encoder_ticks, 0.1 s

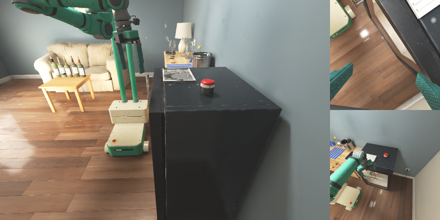R joints 26 109 -87 114 -71 81 -50, 500 261 1091, -1 8 -100, 68 73 5, 128. Camera 1239 405 1298, -86 1 -52, 2 100 -1
2345,3284,1061,3340,1243,2967,1482,128

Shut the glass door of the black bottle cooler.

done
